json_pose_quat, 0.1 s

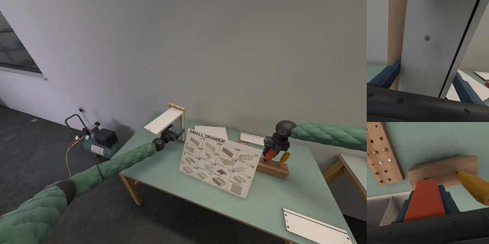R 642 -530 154, 0 0 -100, -36 -93 0, 42. L 892 39 155, 82 -58 0, -58 -82 0, 100. Base. Camera 151 -5 802, 78 0 -62, 0 -100 0
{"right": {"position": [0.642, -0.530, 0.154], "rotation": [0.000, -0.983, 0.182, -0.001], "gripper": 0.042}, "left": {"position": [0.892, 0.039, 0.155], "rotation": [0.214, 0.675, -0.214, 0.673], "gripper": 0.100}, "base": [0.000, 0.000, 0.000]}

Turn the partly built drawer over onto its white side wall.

{"right": {"position": [0.643, -0.530, 0.154], "gripper": 0.064}, "left": {"position": [0.892, 0.039, 0.156], "rotation": [0.213, 0.675, -0.215, 0.673], "gripper": 0.090}}
